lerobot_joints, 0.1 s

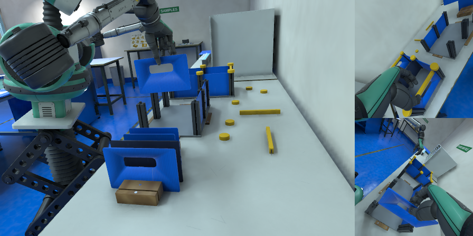R joints 107 74 -73 124 115 -69 -17, 407 -155 1078, 6 4 -100, 36 93 6, 0, tips 15 41 125, 24 54 125, 6 54 126, -10 43 56, -22 41 51. L joints 137 83 -120 88 119 -70 -44, 501 432 1008, 0 -1 -100, -70 71 0, 26, tips 15 -26 124, 23 -67 126, 6 -67 125, -10 -40 66, -21 -39 59. Torso joints 216. Base. Camera 344 -993 1184, 11 93 -35, 98 -16 -10
{"right_j1.pos": 106.7, "right_j2.pos": 74.0, "right_j3.pos": -73.0, "right_j4.pos": 123.6, "right_j5.pos": 115.1, "right_j6.pos": -69.3, "right_j7.pos": -17.4, "right_grip.pos": 0, "right_thumb_x.pos": 15.2, "right_thumb_y.pos": 40.5, "right_thumb_z.pos": 124.9, "right_index_x.pos": 24.1, "right_index_y.pos": 54.4, "right_index_z.pos": 125.4, "right_middle_x.pos": 6.1, "right_middle_y.pos": 54.0, "right_middle_z.pos": 125.9, "right_ring_x.pos": -9.9, "right_ring_y.pos": 42.9, "right_ring_z.pos": 55.6, "right_little_x.pos": -21.6, "right_little_y.pos": 41.5, "right_little_z.pos": 51.1, "left_j1.pos": 136.7, "left_j2.pos": 83.3, "left_j3.pos": -119.7, "left_j4.pos": 87.7, "left_j5.pos": 119.3, "left_j6.pos": -70.4, "left_j7.pos": -44.3, "left_grip.pos": 27, "left_thumb_x.pos": 15.1, "left_thumb_y.pos": -26.3, "left_thumb_z.pos": 124.2, "left_index_x.pos": 23.4, "left_index_y.pos": -67.2, "left_index_z.pos": 125.6, "left_middle_x.pos": 5.9, "left_middle_y.pos": -66.9, "left_middle_z.pos": 125.2, "left_ring_x.pos": -10.0, "left_ring_y.pos": -39.9, "left_ring_z.pos": 66.4, "left_little_x.pos": -21.4, "left_little_y.pos": -39.2, "left_little_z.pos": 59.5, "t1.pos": 215.6, "forward.pos": 0.0, "left.pos": 0.0, "turn_left.pos": 0.0}

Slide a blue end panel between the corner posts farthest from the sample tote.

{"right_j1.pos": 104.3, "right_j2.pos": 75.1, "right_j3.pos": -74.2, "right_j4.pos": 125.7, "right_j5.pos": 112.5, "right_j6.pos": -65.8, "right_j7.pos": -17.5, "right_grip.pos": 0, "right_thumb_x.pos": 16.0, "right_thumb_y.pos": 50.8, "right_thumb_z.pos": 121.6, "right_index_x.pos": 23.0, "right_index_y.pos": 49.5, "right_index_z.pos": 123.7, "right_middle_x.pos": 5.7, "right_middle_y.pos": 48.1, "right_middle_z.pos": 123.0, "right_ring_x.pos": -10.0, "right_ring_y.pos": 43.2, "right_ring_z.pos": 55.4, "right_little_x.pos": -20.8, "right_little_y.pos": 40.6, "right_little_z.pos": 51.2, "left_j1.pos": 136.7, "left_j2.pos": 83.3, "left_j3.pos": -119.7, "left_j4.pos": 87.7, "left_j5.pos": 119.3, "left_j6.pos": -70.4, "left_j7.pos": -44.3, "left_grip.pos": 27, "left_thumb_x.pos": 15.3, "left_thumb_y.pos": -26.7, "left_thumb_z.pos": 124.2, "left_index_x.pos": 23.4, "left_index_y.pos": -67.4, "left_index_z.pos": 125.6, "left_middle_x.pos": 5.9, "left_middle_y.pos": -67.1, "left_middle_z.pos": 125.2, "left_ring_x.pos": -9.7, "left_ring_y.pos": -40.1, "left_ring_z.pos": 66.6, "left_little_x.pos": -21.1, "left_little_y.pos": -38.4, "left_little_z.pos": 59.6, "t1.pos": 215.9, "forward.pos": 0.1, "left.pos": 0.0, "turn_left.pos": 0.0}
